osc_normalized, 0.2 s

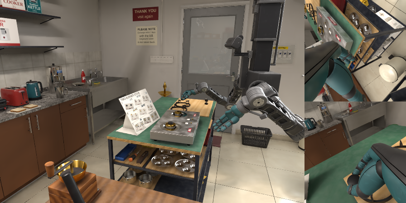R 547 -305 1014, 64 39 -66, 53 -85 1, 15, tips 15 25 124, 15 66 125, 7 45 63, -10 42 56. L 346 642 1105, 71 29 -64, -3 92 38, 96, tips 15 12 123, 21 -106 124, 4 -106 125, -13 -107 122. Base. Camera 521 1617 1496, 16 -95 -26, -99 -16 0

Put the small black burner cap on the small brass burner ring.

[0.030, 0.282, 0.020, 0.005, 0.010, 0.157, 1.00, 0.000, 0.000, 0.000, 0.000, 0.000, 0.000, 0.000, 0.000, 0.000, 0.000, 0.000, 0.000, 0.000, 0.000, 0.000, 0.000, 0.000, 0.000, -1.00, 0.000, 0.000, 0.000, 0.000, 0.000, 0.000, 0.000, 0.000, 0.000, 0.000, 0.000, 0.000, 0.000, 0.000, 0.000]
